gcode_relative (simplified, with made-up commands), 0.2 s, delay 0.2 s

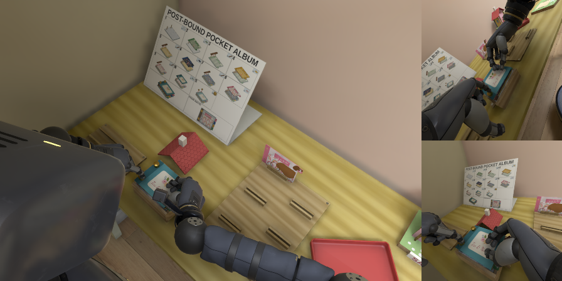R 405 102 89, 8 70 -71, 100 -9 1, 8, tips 15 35 124, 23 58 126, 6 58 125, -10 40 66, -21 39 60. L 377 227 89, 4 -5 -100, -68 73 -6, 53, tips 15 -2 124, 16 -97 125, 6 -44 74, -10 -40 66, -22 -39 59. Base. Camera 61 -177 896, 54 26 -80, 45 -89 2

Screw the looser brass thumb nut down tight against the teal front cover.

T1 G91 G1 X0.0 Y0.0 Z0.0 A0.0 B0.0 C0.0 S9.1
T2 G91 G1 X6.1 Y-2.4 Z0.5 A0.0 B0.0 C0.0 S35.2
T2 M100 (index) 0.7 3.0 -0.2
